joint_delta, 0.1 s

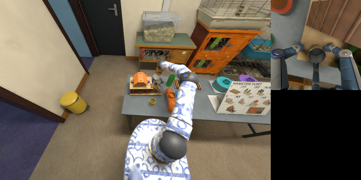R joints 26 73 50 65 -51 67 -62, 638 -13 33, -7 4 -100, 10 99 3, 60, tips 0 -45 145, 30 17 147, -29 17 145. Torso joints 530. Base. Camera 12 156 784, 58 4 -81, 7 -100 0

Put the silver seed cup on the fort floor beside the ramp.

R495508497490501509497494i500500500m510498503 B500500500
